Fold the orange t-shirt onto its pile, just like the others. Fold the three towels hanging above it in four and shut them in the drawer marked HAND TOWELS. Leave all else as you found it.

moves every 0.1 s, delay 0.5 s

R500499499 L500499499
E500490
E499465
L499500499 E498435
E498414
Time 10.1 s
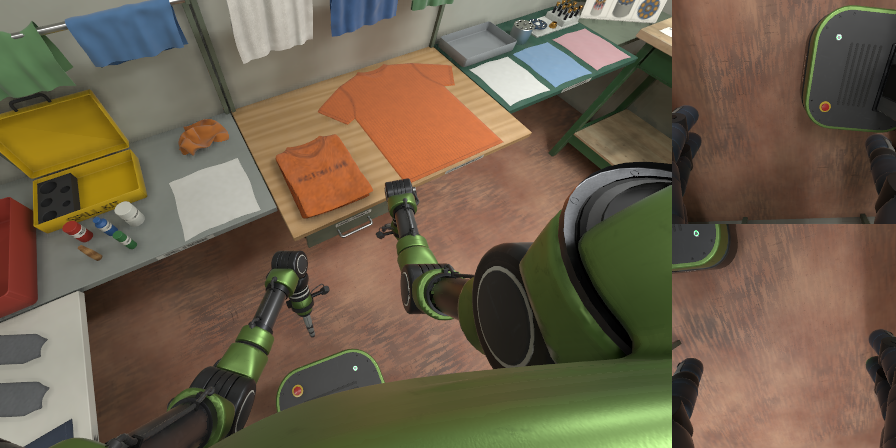C561 R554738355500600500467500594126t500425646i512574647m488574647e549652290 L477743301500600500533500406126t500575645i512426647m488426647e451656239 E481561

E498413
E499434
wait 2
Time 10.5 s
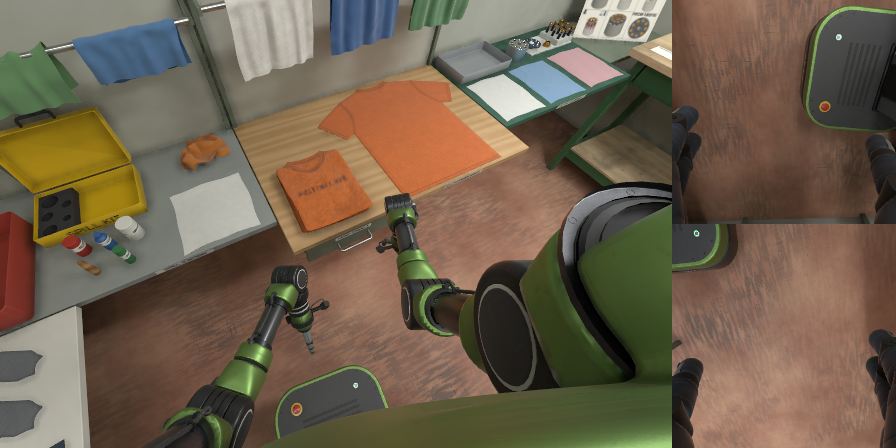C557 R553739354500600500466500594126t500425646i512574647m488574647e549654290 L477744300500600500534500406126t500575645i512426647m488426647e451658238 E481556

hold
hold
hold
hold
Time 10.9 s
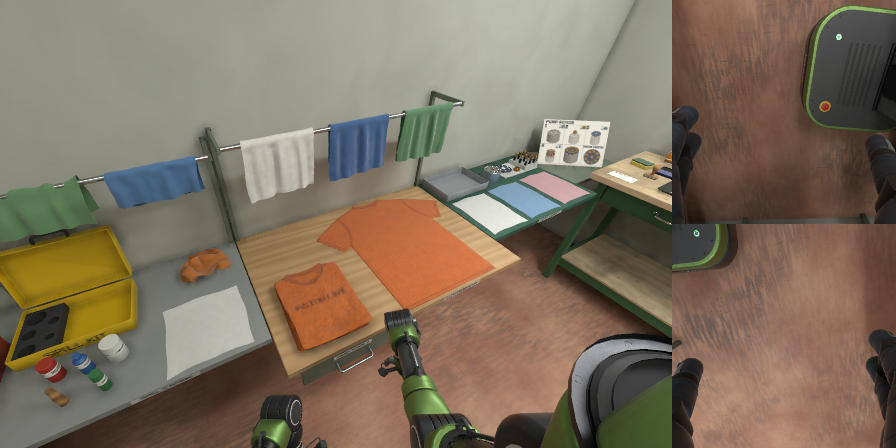C537 R552747352500600500465500594126t500425646i512574647m488574647e548662287 L476753297500600500535500406126t500575645i512426647m488426647e451666235 E480537

Rt500501500i500499500m500499500 L500499499t500499500i500501500m500501500
R499497499501501500500t500509500i500491500m500491500 L500498500t500491500i500509500m500509500
R499496500502502500500t500512500i500488500m500488500 L499496500501499500500t500488500i500512500m500512500
R499495501503503500500t500511500i500489500m500489500 L498495501502498500500t500489500i500511500m500511500
R500496503505505499500t500510499i500490499m500490499 L498494501502496500500t500489500i500511500m500511500
R500495505506507499500t500511500i500489500m500489500 L497493502502495500500t500489500i500511500m500511500
R500495506507509499500t500511500i500489500m500489500 L496491502502494501500t500489500i500511500m500511500
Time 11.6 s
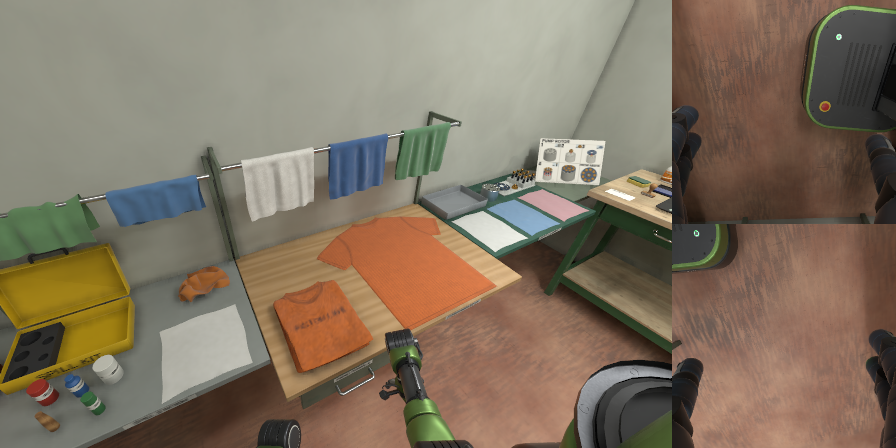C535 R552748352500600500465500594126t500425646i512573647m488573647e548663287 L476754297500600500535500406126t500575645i512426647m488426647e451667235 E480535

R500493507508512499500t500512500i500488500m500488500 L496489503502492501500t500489500i500511500m500511500
R500491507510514499500t500511500i500489500m500489500 L495487504503491501500t500489500i500511500m500511500
R500489508511516500500t500511500i500489500m500489500 L495485504503490500500t500489500i500511500m500511500
R500487508512517500500t500503500i500498500m500498500 L493483504503489500500t500498500i500502500m500502500
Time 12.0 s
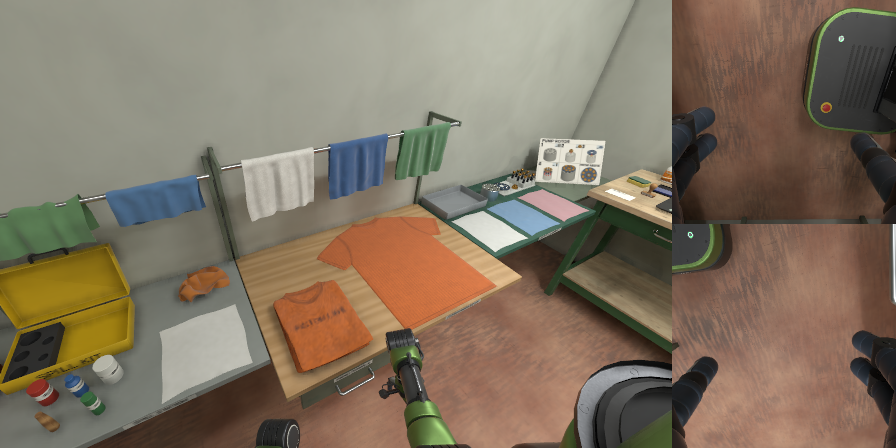C535 R552747353500600503468497595104t500439646i512560647m488560647e548664285 L476752297500600501537501407104t500561646i512440647m488440647e450667233 E480535

R500486507511518501500t500512498i500491499m500491499 L493482503503488500500t500489498i500508499m500508499
R500485506511519501500t500502500i500499500m500499500 L493481503503488500500t500499500i500501500m500501500
R501484505510519501500t500511498i500491499m500491499 L493481502503488501500t500489498i500509499m500509499
R501483504510519501500t500498500i500499500m500499500 L494481502503489500500t500499500i500501500m500501500
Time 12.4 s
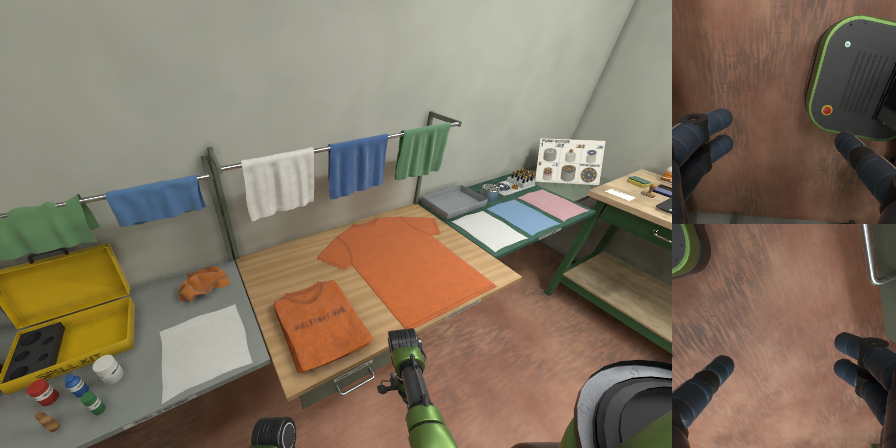C535 R552746355502599511479490597079t500451646i512548647m488548647e549665282 L475749298499600503544504410081t500550646i512452647m488452647e449668231 E480535

R500482502510519502500t500498500 L494480501503489500500t500501500i500501500m500501500
R500482501509519503500t500496501i500502500m500502500 L493480500503489500500t500503501
R500481500508519504500 L493479499502488500500
R500480499508519504500 L493479499502488499500
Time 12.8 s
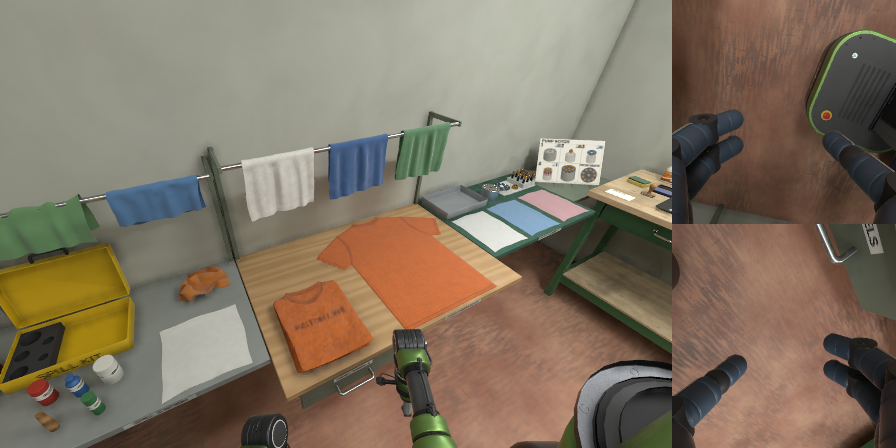C535 R552741359506597524500476597060t500462645i512539646m488539646e549666277 L473743300498600507556507417062t500540645i512460647m488460647e448668227 E480535

R499480498508519504500 L494479498502489499500
R499479497507519505500 L494479497502489499500
R499478495507519505500 L494479496502489499500
R498478494506519506500 L494479496502489499500
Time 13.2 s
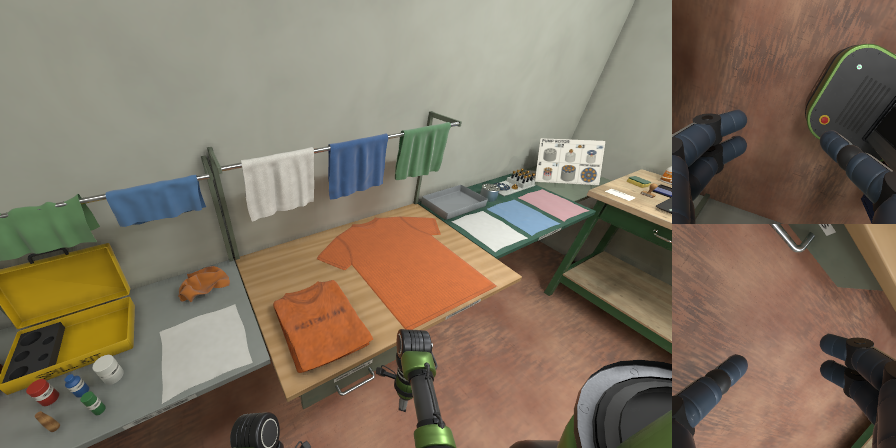C535 R552735361511594533523465591057t500462645i512536646m488536646e550667271 L470736301496599510567510426057t500538645i512463646m488463646e447669223 E480535

R497478493506519506500 L494478496502489498500
R497478492505518507500 L494477494502489498500
R497477491505518508500 L494477494502489498500
R496477490504518508500 L495477493501489498500
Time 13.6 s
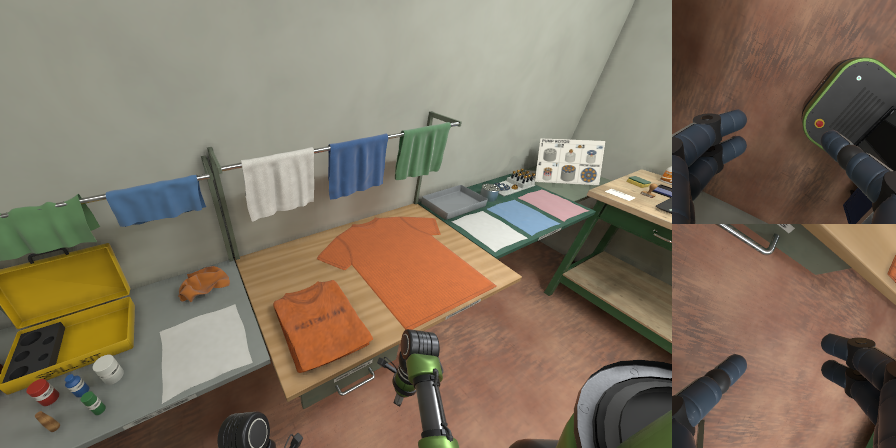C535 R552728361515591539546458579059t500461645i512537646m488537646e550668266 L468729301496599512577511437058t500538646i512463646m488463646e446669219 E480535

R495476489504518509500 L496477493501489498500
R494476488503517509500 L496477492501490498500
R494476488503517510500 L496477492501490498500
R493476487503516510500 L496477490501490498500
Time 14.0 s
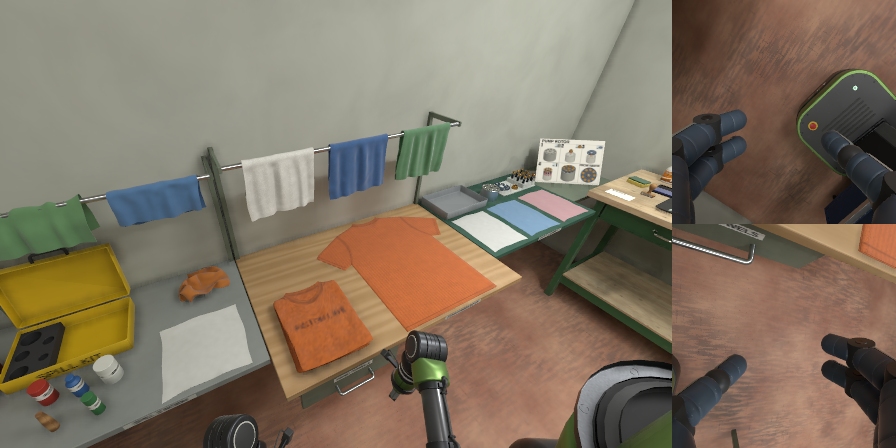C535 R552720359518589542568458560059t500461645i512537646m488537646e550669260 L466720300496599514586511450058t500538646i512463646m488463646e446669215 E480535

R492475485502516510500 L496476490501490497500
R491474484502516511500 L496476489501490497500
R491474484501516512500 L496476489501490497500
R490474483501515512500 L497476489501490497500
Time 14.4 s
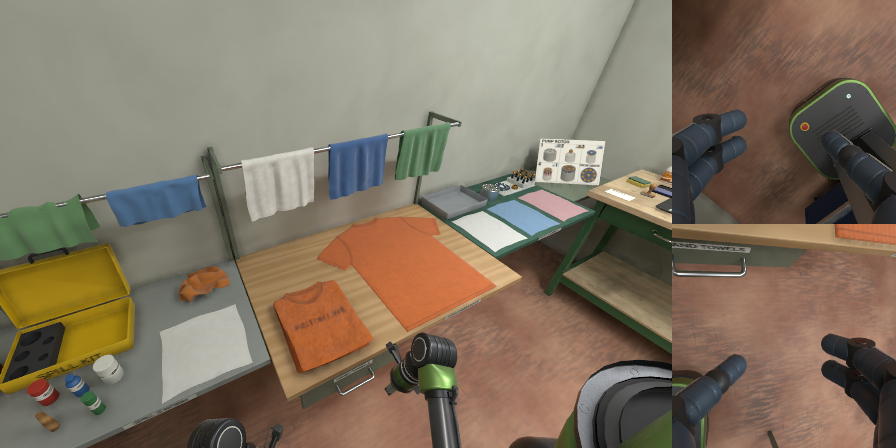C535 R550711355518589542584464541059t500461645i512537646m488537646e550669254 L464712298497599515592509462058t500538646i512463646m488463646e446669211 E480535

R490475484500513512500 L498477489501491497500
R489476484500512511500 L498479489501492497500
R490479486500510510500 L499481490501493498500
R491482487500509508500 L499484491500494498500
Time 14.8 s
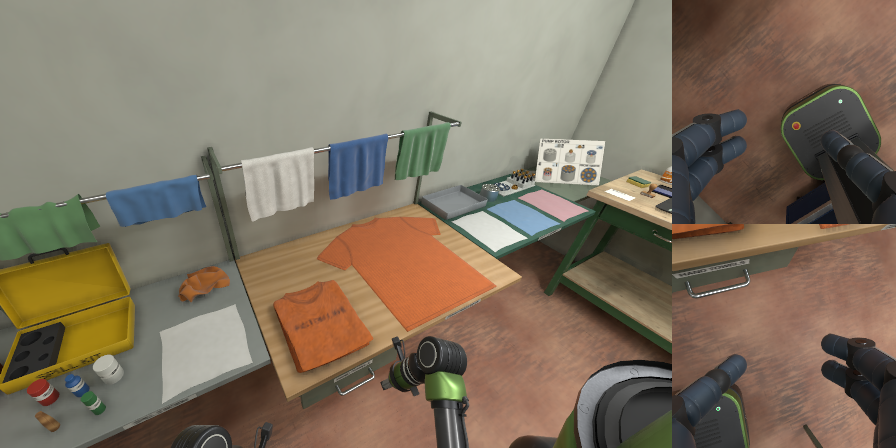C535 R547703351515590541594474522059t500461645i512537646m488537646e549669248 L463704295498599516596506474058t500538646i512463646m488463646e446668207 E480535

R493485489500507507500 L499487492500495498500
R495488491499505506500 L499489493500496498500
R496491493499503504500 L500492495500497499500
R498494496500502503500 L500495497
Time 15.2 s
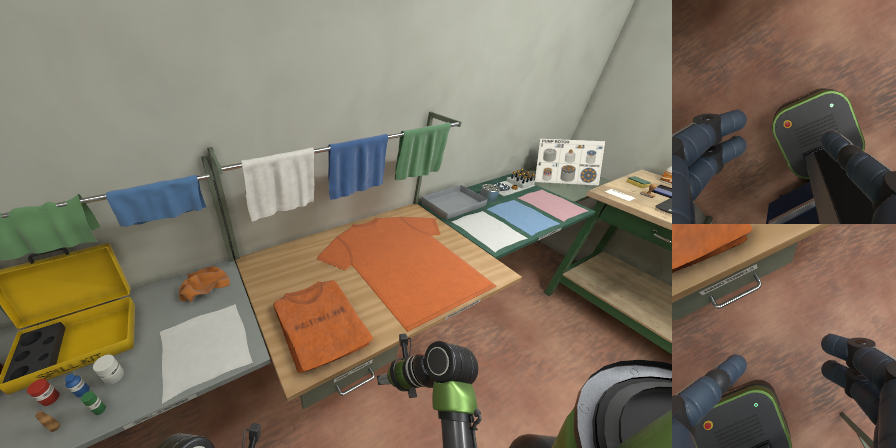C535 R544694345509592539599488505059t500461645i512537646m488537646e548668243 L462695291500599517599503485058t500538646i512463646m488463646e446668203 E480535

R499497497 L500498498500499500500
hold
hold
hold
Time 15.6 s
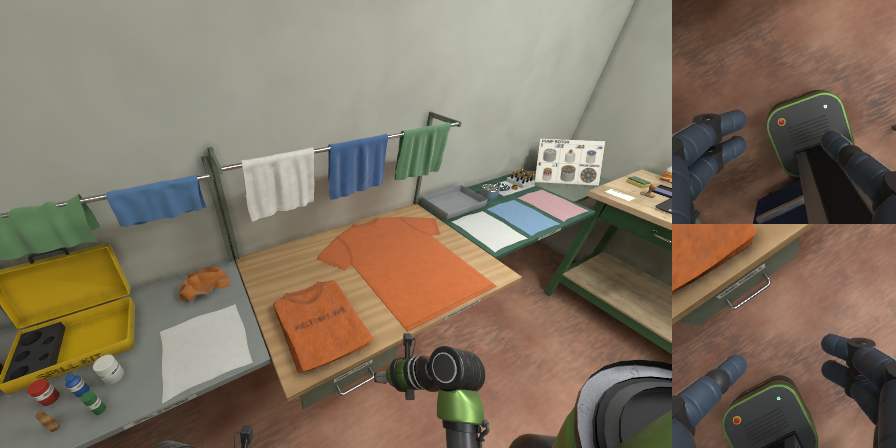C535 R541688341504592538600498496059t500461645i512537646m488537646e548668240 L461690289501598517600500492058t500538646i512463646m488463646e447668200 E480535

hold
hold
R500499499 L501499499
R500499498 L501499498
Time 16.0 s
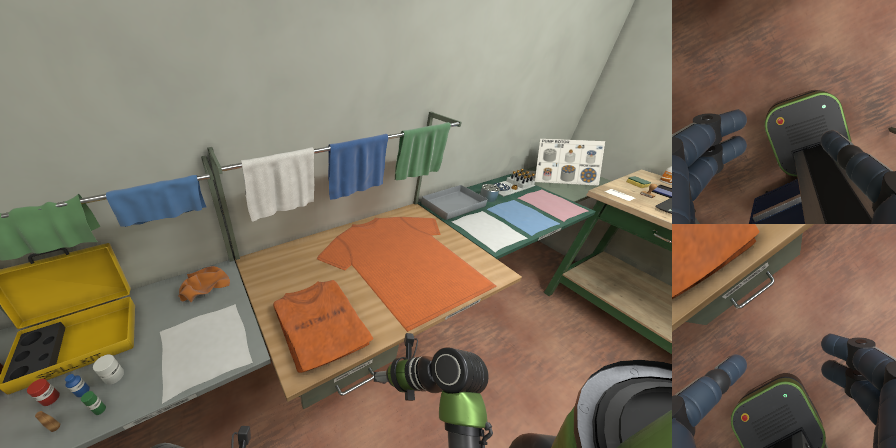C535 R540687340502593538600500494059t500461645i512537646m488537646e548668239 L461689288501599517600500494058t500538646i512463646m488463646e447667200 E480535

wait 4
B501497501
B502493503
R501500500 B504487505
B506482507
B508476509
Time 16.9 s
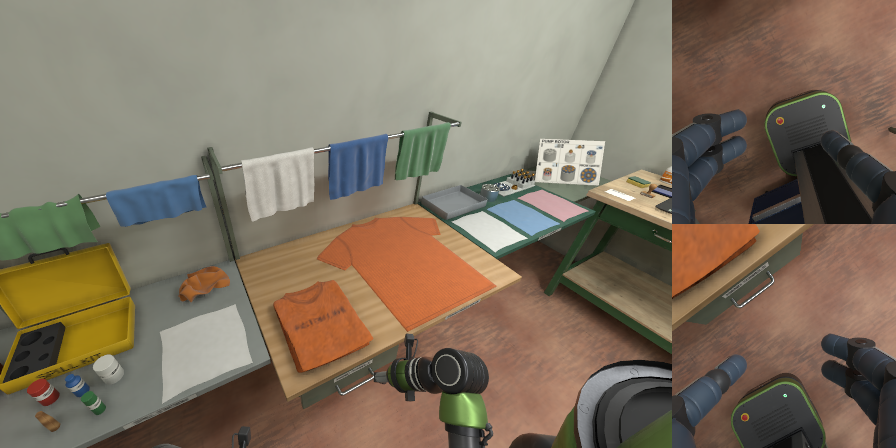C535 R540687340502593538600500494059t500461645i512537646m488537646e548667239 L462689288501599517600500494058t500538646i512463646m488463646e447667200 E480535

B509472511
B511467513
B513462515
B514458517
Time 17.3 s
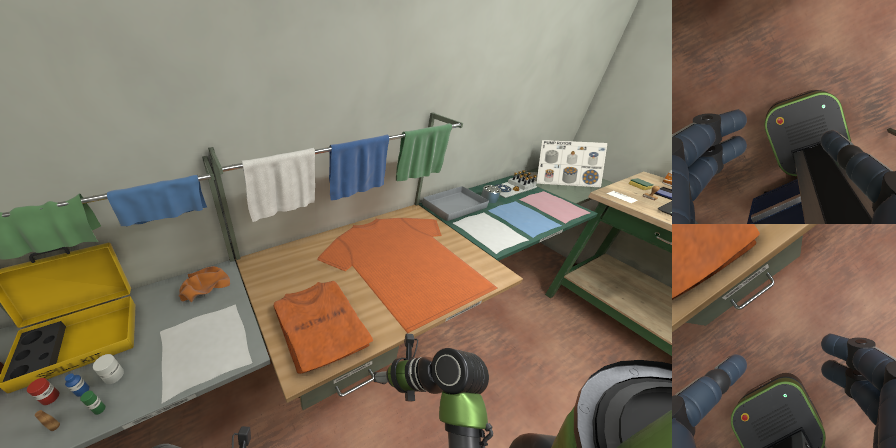C535 R541686340502592538600500494059t500461645i512537646m488537646e549668239 L462689288501598517600500494058t500538646i512463646m488463646e448667200 E480535

B515454519
B517450520
B519446522
B520443523
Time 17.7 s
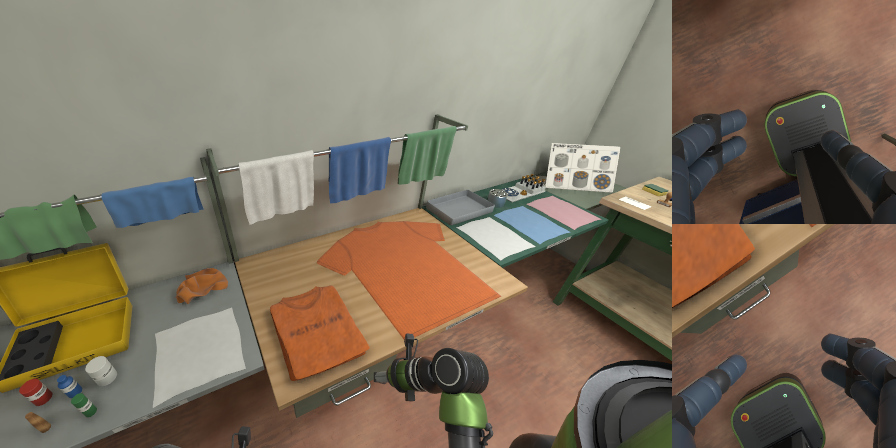C535 R540687340502593538600500494059t500461645i512537646m488537646e548668239 L462689288501598517600500494058t500538646i512463646m488463646e447667200 E480535

B520440524
B521438525
B522435526
B523433527
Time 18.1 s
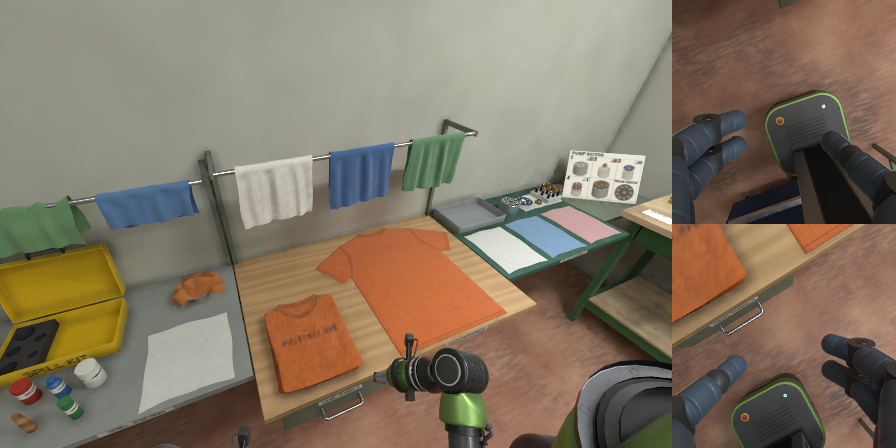C535 R540686340502593538600500494059t500461645i512537646m488537646e551668241 L462689288501598517600500494058t500538646i512463646m488463646e450667202 E480535

B524432527
B524431528
B524430528
B524430528
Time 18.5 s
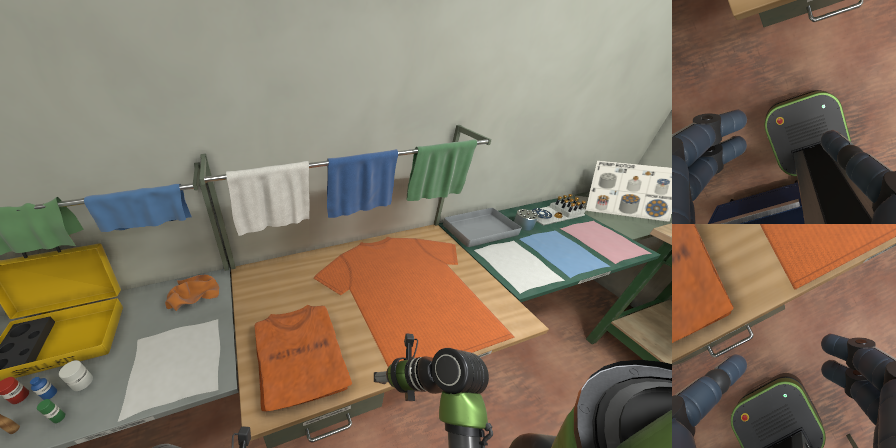C535 R540687340502593538600500494059t500461645i512537646m488537646e548668239 L462689288501598517600500494058t500538646i512463646m488463646e447667200 E480535

B524430528
B524431528
B524432528
B523433527
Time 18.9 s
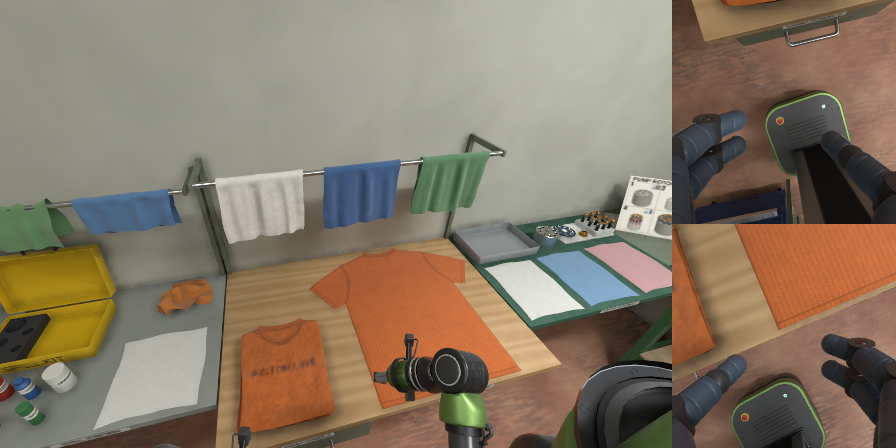C535 R540687340502593538600500494059t500461645i512537646m488537646e548668239 L462689288501598517600500494058t500538646i512463646m488463646e447667200 E480535

B522434526
B522437525
B521439524
B520442523
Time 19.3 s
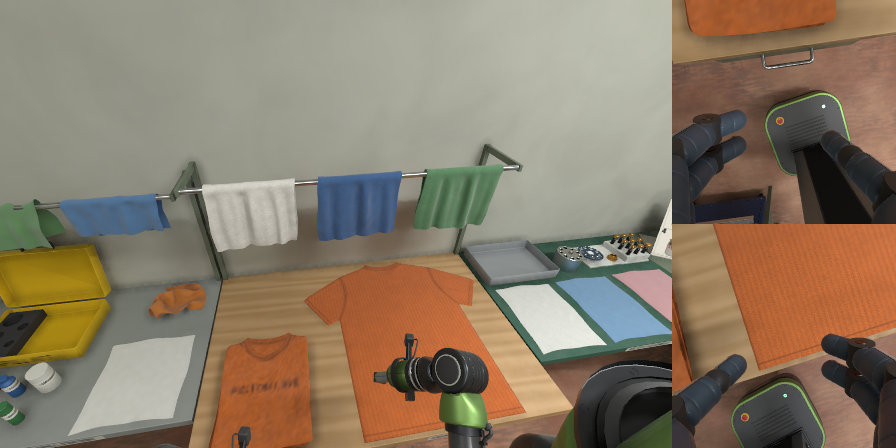C535 R540687340502593538600500494059t500461645i512537646m488537646e547668239 L461689288501598517600500494058t500538646i512463646m488463646e446667200 E480535

B519445522
B517449521
B516453519
B515457518
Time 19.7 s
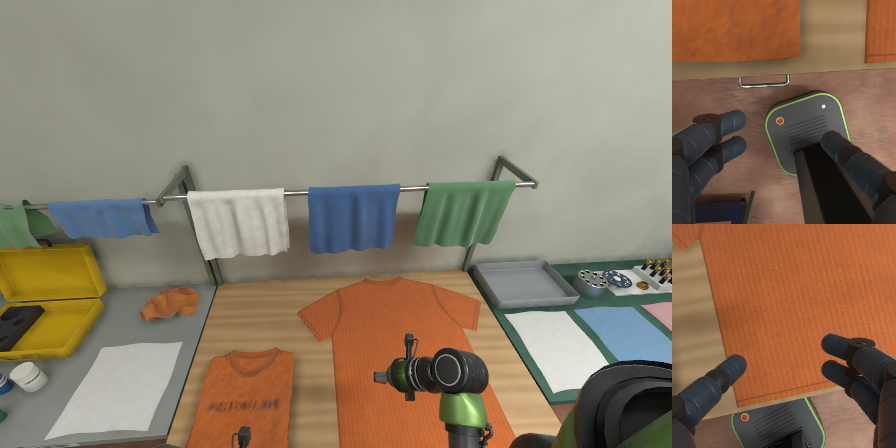C535 R540687340502593538600500494059t500461645i512537646m488537646e547667239 L461689288501599517600500494058t500538646i512463646m488463646e446667200 E480535

B513461516
B511465514
B510470512
B508475510
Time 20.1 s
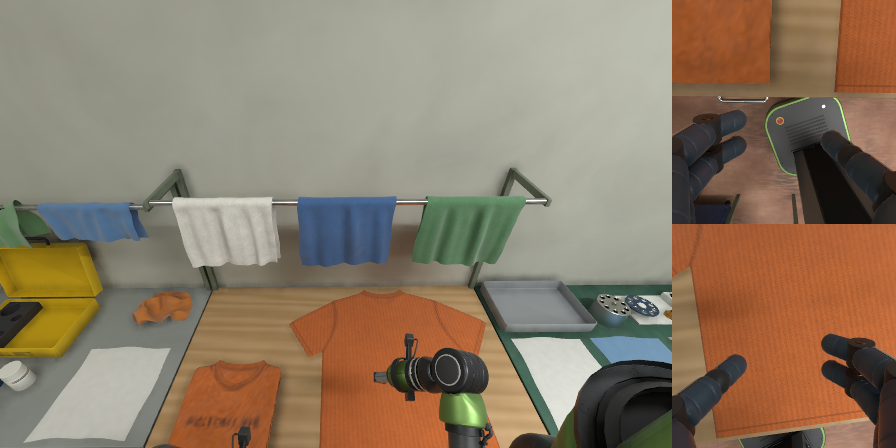C535 R540687340502593538600500494059t500461645i512537646m488537646e547667238 L461689287501599517600500494058t500538646i512463646m488463646e446667199 E480535

B506481508
B505486505
B503491503
hold
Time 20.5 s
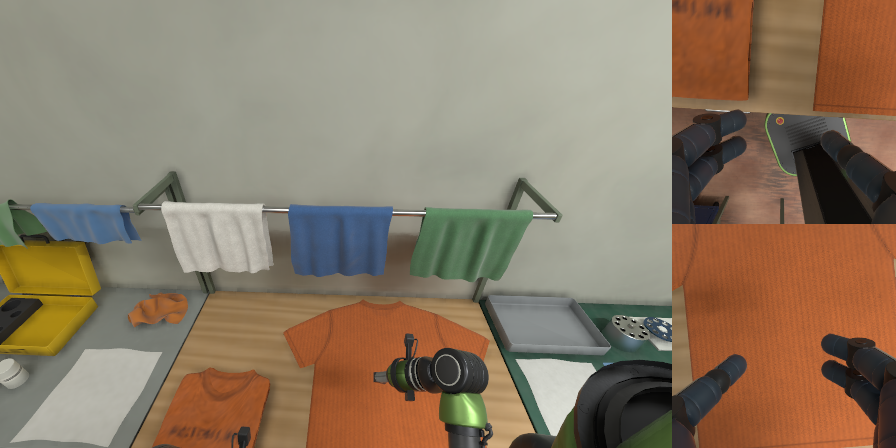C535 R540687340502593538600500494059t500461645i512537646m488537646e549667239 L461689287501599517600500494058t500538646i512463646m488463646e448667200 E480535

hold
hold
E501507
E507529
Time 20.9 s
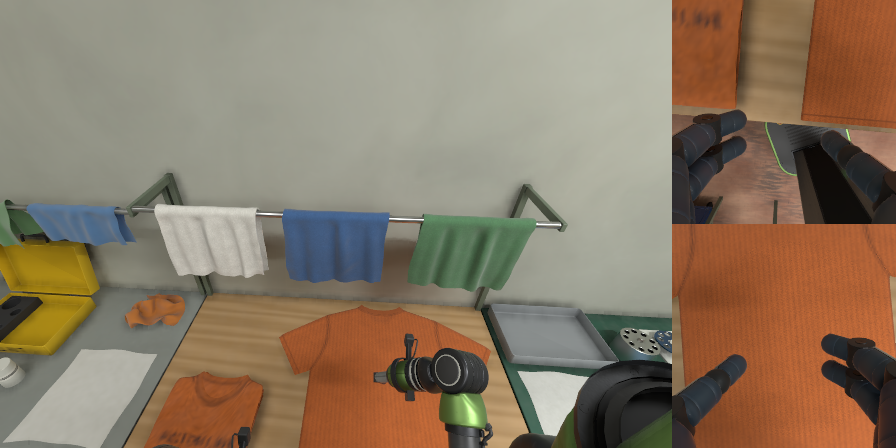C535 R540687340502593538600500494059t500461645i512537646m488537646e547667238 L461689287501599517600500494058t500538646i512463646m488463646e446667199 E480535

E514556
E518574
E517570
E512547
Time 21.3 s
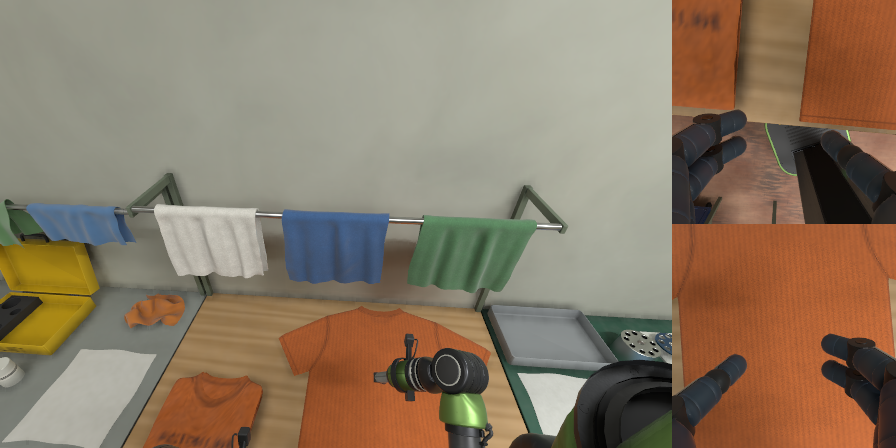C535 R540687340502593538600500494059t500461645i512537646m488537646e548667238 L461689287501599517600500494058t500538646i512463646m488463646e447667199 E480535

hold
hold
hold
hold
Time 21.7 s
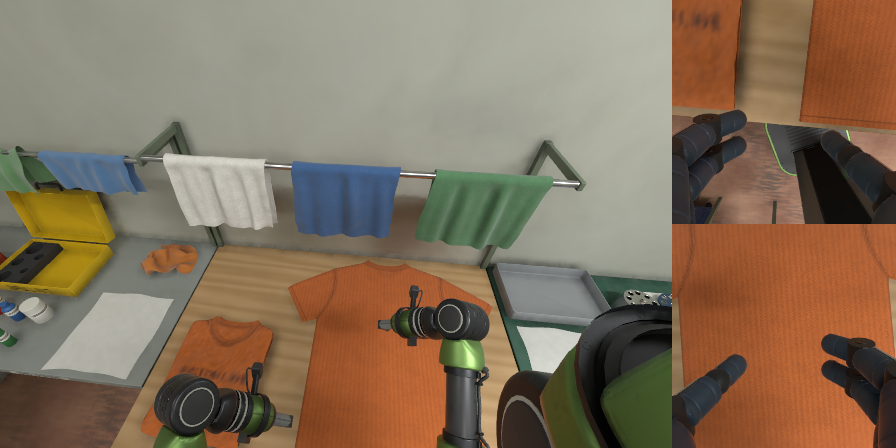C546 R545682339504593538599500489059t500461645i512537646m488537646e548663237 L465684290502599517599500489058t500538646i512463646m488463646e445663203 E483546

hold
hold
R500500499 L500500499
R500503499e500504500 L500503499e500504500
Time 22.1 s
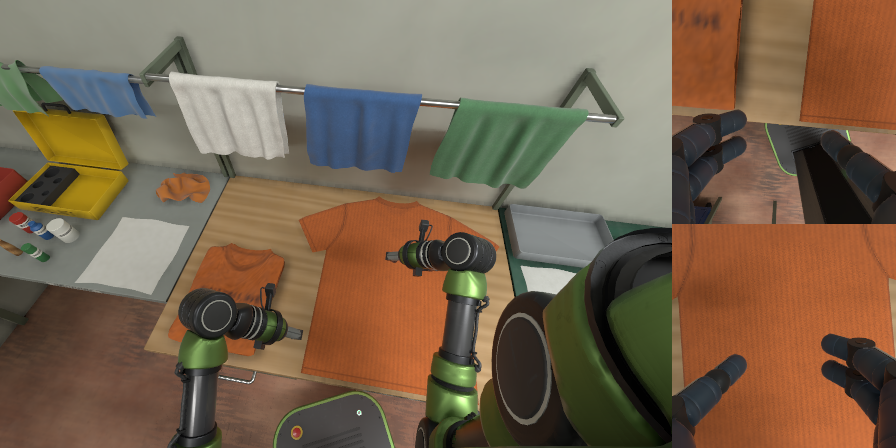C555 R550678339506593537599500485059t500461645i512537646m488537646e549659237 L467681294503599517599500485058t500538646i512463646m488463646e445659207 E485555

R500509499e500510500 L500509499e500510500
R500516499e500517500 L500516499e500517500
R500523499e500522499 L500523499e500522499
R500528499e500524498 L500529499e500524498
R500529499e500525498 L500530499e500525498
R500528499e500525499 L500529499e500525498
R500526499e500525499 L500526499e500525499
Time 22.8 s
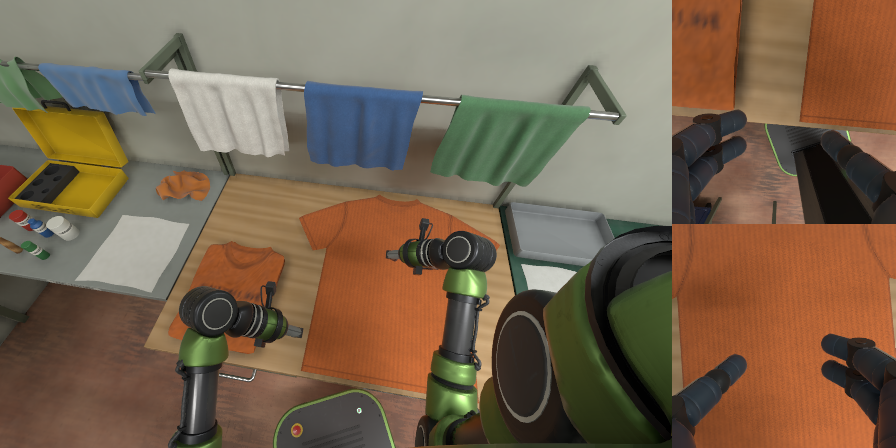C555 R550678339506593537599500485059t500461645i512537646m488537646e549659237 L467681294503598517599500485058t500538646i512463646m488463646e445659207 E485555

R500524499e500525500 L500524499e500525500
R500524499e500525500 L500523499e500525501
R500524499e500525500 L500524499e500525501
R500524499e500525500 L500525499e500525500
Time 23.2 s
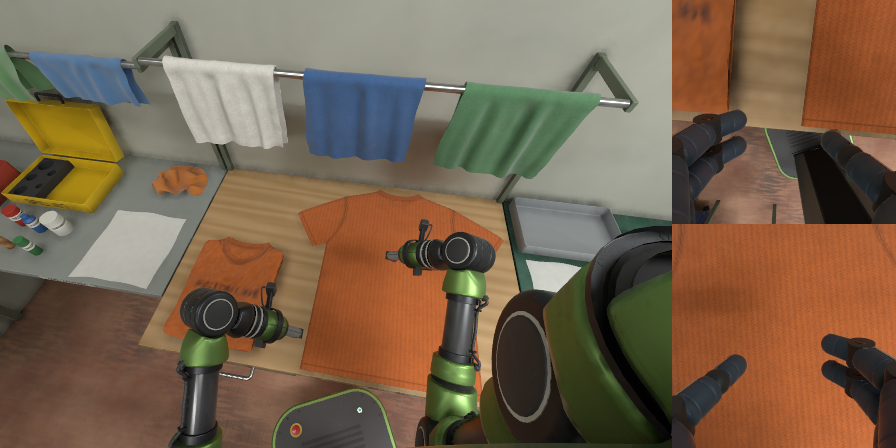C555 R550679339506593537599500485059t500461645i512537646m488537646e549659236 L467682294503599517599500485058t500538646i512463646m488463646e445659207 E485555

R500524499e500525500 L500525499e500525500
R500524499e500525501 L500524499e500525501
R500524499e500525501 L500524499e500525501
R500525499e500525500 L500525500e500525500
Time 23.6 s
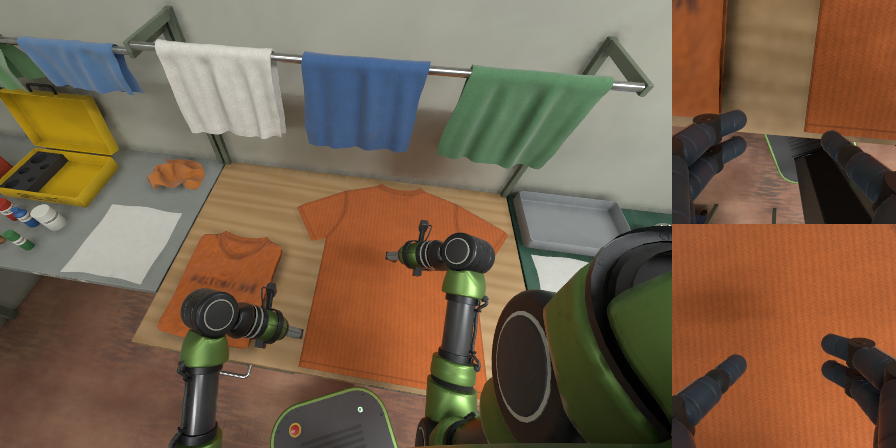C555 R550680339506593537599500485059t500461645i512537646m488537646e549659236 L467682294503599517599500485058t500538646i512463646m488463646e445659207 E485555

R500524500e500525500 L500524500e500525500
R500524499e500525500 L500524499e500525501
R500520499e500526502 L500520499e500526502
R500515499e501523503 L500515499e500523503
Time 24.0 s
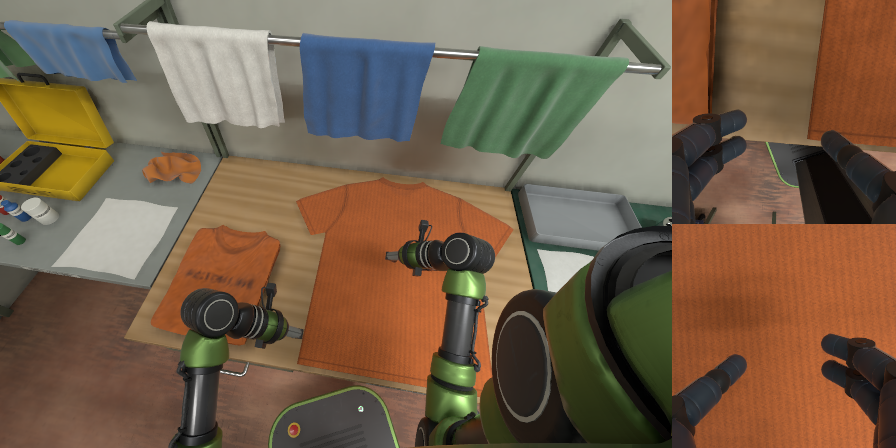C555 R550680339506593537599500485059t500461645i512537646m488537646e549659236 L467682294503599517599500485058t500538646i512463646m488463646e445659207 E485555

hold
hold
hold
L500501499
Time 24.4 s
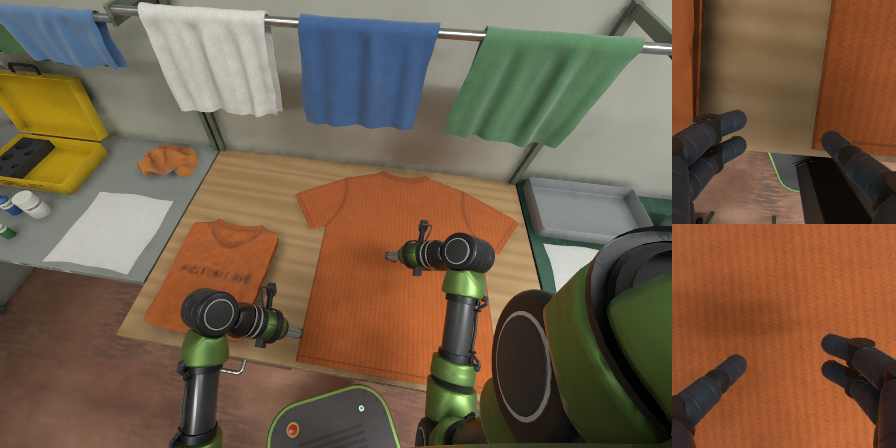C555 R550680339506593537599500485059t500461645i512537646m488537646e549659236 L467682294503599517599500485058t500538646i512463646m488463646e445659207 E485555

hold
hold
R498500501t500503500i500497500m500497500 Lt500497500i500503500m500503500
R496500503t500505500i500495500m500495500 L501500499t500495500i500505500m500505500
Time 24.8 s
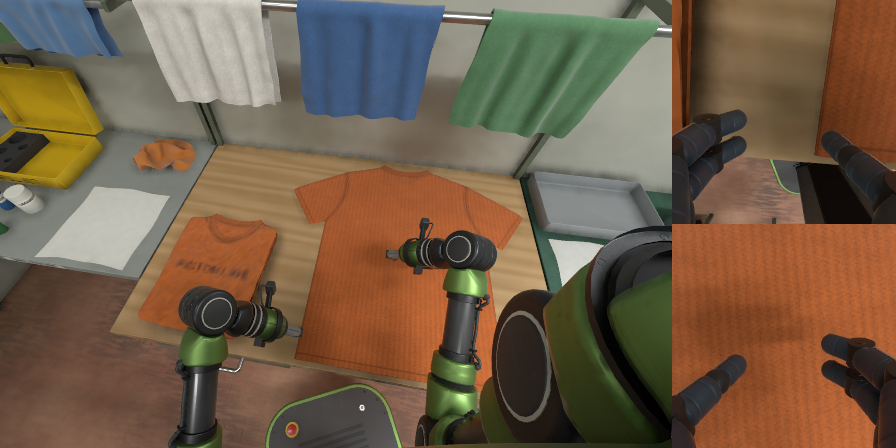C555 R550678339506593537599500485059t500461645i512537646m488537646e549659237 L467680294503598517599500485058t500538646i512463646m488463646e445659208 E485555

R492500508t500505500 L502501499t500495500
R489500512t500501500i500500501m500500501 L503501498499500500500t500499500i500501500m500501500
R484500517t500506499i500496500m500496500 L504501498t500494499i500505500m500505500
R479500521t500502500i500498500m500498500 L506502498499500500500t500498500i500502500m500502500
R474500526499500500500t500506499i500495499m500495499 L507502498499500500500t500495499i500504499m500504499
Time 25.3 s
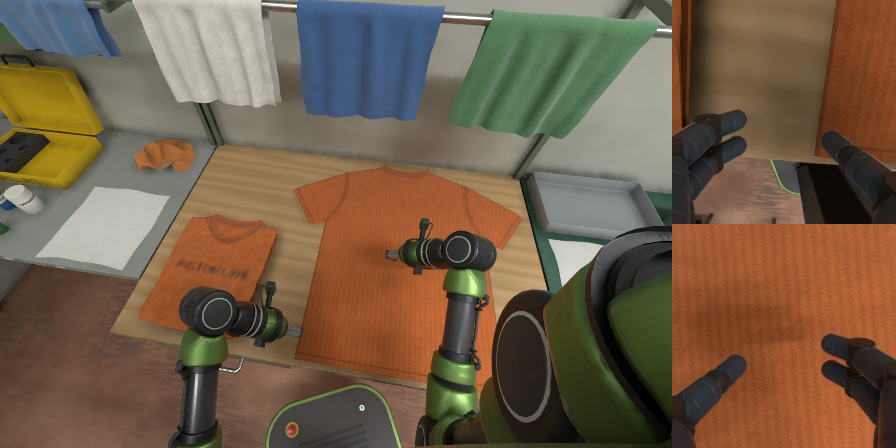C555 R550678339506593537599500485058t500462645i512537646m488537646e549659237 L467681294503599517599500485058t500538646i512463646m488463646e445659208 E485555

R471500531t500499500i500499500m500499500 L508503498498500500500t500501500i500501500m500501500
R468501534499500501500 L508503498498500501500i500499500m500499500
R465501536499500501500 L509503498498500501500i500499501m500499501
R464502536498500501500 L510503498498500500500i500499500m500499500
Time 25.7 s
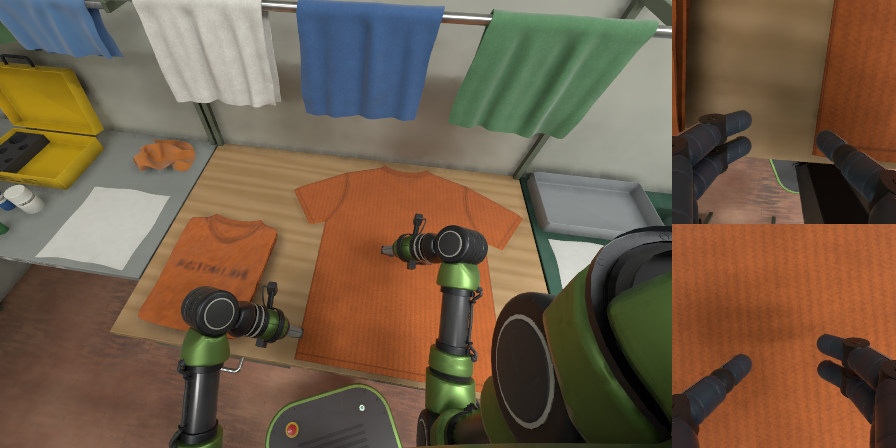C555 R547678343506593537599500485050t500466645i512534647m488534647e550660241 L468681293503599516599500485049t500534645i512467647m488467647e444659208 E485555

R464501537 L510503497498500500500
R465502536498500501500 L510503497498500500500
R465502536498500501500 L509503497498500500500
R466502535498500501500 L509503497497500500500
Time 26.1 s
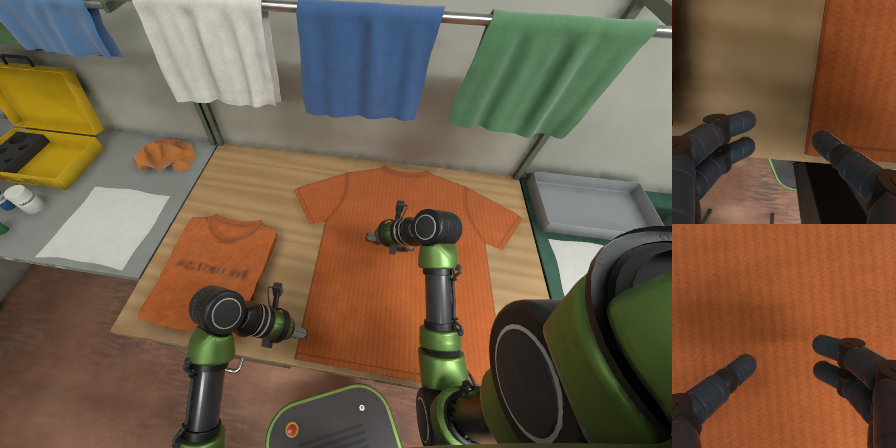C555 R537679354506593536599500485045t500469645i512531646m488531646e552660252 L471682293502599514599500485044t500531645i512470646m488470646e444659208 E485555

R466502535498500501500 L510503498
R466503535498500501500 L510503498498500500500
R466503534497500501500 L510503497498500500500
R466503534 L509504497498500500500
